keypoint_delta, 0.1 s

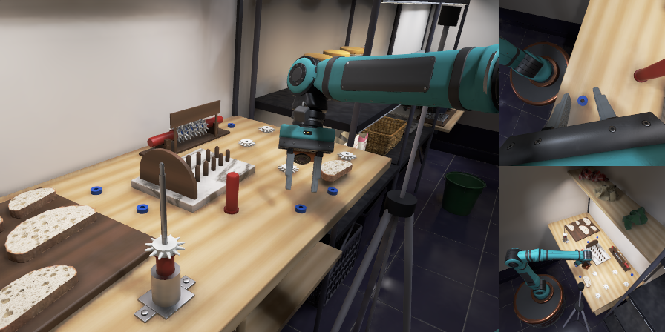R 131 366 710, -5 88 -47, -99 -1 10, 42. Base. Camera 430, 3 42 91, 100 -6 0

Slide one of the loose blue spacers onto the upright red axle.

R506506506502500501502500500 B500500500
